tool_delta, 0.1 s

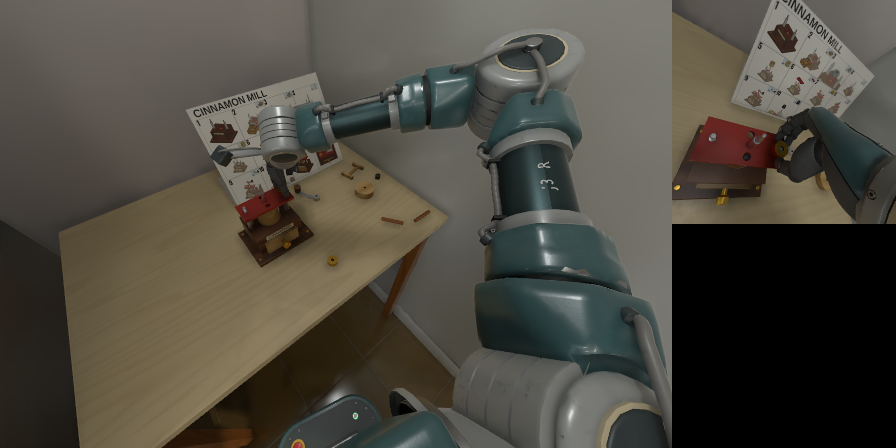R -134 408 453, 1 100 0, -33 0 94, 22, tips 9 28 123, 26 66 126, 6 65 125, -10 43 56, -22 42 51. Base. Camera 553, 0 77 64, 100 0 0

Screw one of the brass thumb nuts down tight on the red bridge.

R500499501500500469513t504493501i499507500m500508500r500498504l500499503 B500500500
